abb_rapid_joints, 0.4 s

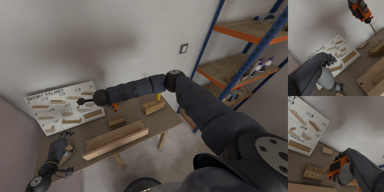R joints 79 15 -96 93 38 -88 97, 582 -15 1096, 7 -5 -100, 97 -25 8, 36, tips 5 20 123, 21 69 125, 5 73 126, -12 76 122, -27 69 109. L joints -4 52 -33 104 -56 -17 104, 508 260 971, 57 -19 -80, -78 19 -60, 76, tips 15 -1 124, 21 -92 125, 4 -92 125, -13 -93 121, -27 -92 108. Torso joints 890. Base. Camera 124 -32 1602, 63 -28 -72, -41 -91 0
T_ROB_R: MoveAbsJ [79.5,15.2,-95.8,93.3,38.1,-87.9,97.0], vmax, fine, tool0;
T_ROB_R: g_MoveTo 35.6;
T_ROB_R: Set_thumb [4.5,20.5,123.1];
T_ROB_R: Set_index [21.1,68.8,125.1];
T_ROB_R: Set_middle [4.7,73.4,125.6];
T_ROB_R: Set_ring [-11.9,76.1,121.7];
T_ROB_R: Set_little [-27.1,69.1,109.3];
T_ROB_L: MoveAbsJ [-4.4,51.9,-32.8,104.4,-56.1,-16.7,104.0], vmax, fine, tool0;
T_ROB_L: g_MoveTo 76.0;
T_ROB_L: Set_thumb [14.9,-1.0,124.1];
T_ROB_L: Set_index [21.1,-92.1,125.2];
T_ROB_L: Set_middle [4.5,-91.8,124.9];
T_ROB_L: Set_ring [-12.9,-92.7,121.1];
T_ROB_L: Set_little [-27.1,-92.3,108.1];
Set_torso [890.0];
Set_base [0.0,0.0,0.0];

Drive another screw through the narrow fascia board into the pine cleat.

T_ROB_R: MoveAbsJ [80.7,20.9,-97.5,97.2,38.9,-74.8,84.1], vmax, fine, tool0;
T_ROB_R: g_MoveTo 20.4;
T_ROB_R: Set_thumb [10.6,52.5,113.1];
T_ROB_R: Set_index [20.5,54.2,120.8];
T_ROB_R: Set_middle [4.7,62.6,122.5];
T_ROB_R: Set_ring [-11.6,71.3,120.7];
T_ROB_R: Set_little [-27.1,68.9,109.3];
T_ROB_L: MoveAbsJ [-4.5,51.8,-32.7,104.3,-56.3,-16.6,104.1], vmax, fine, tool0;
T_ROB_L: Set_thumb [15.0,-1.0,124.1];
T_ROB_L: Set_index [21.2,-92.2,125.2];
T_ROB_L: Set_middle [4.5,-92.0,124.9];
T_ROB_L: Set_little [-27.4,-94.3,108.0];
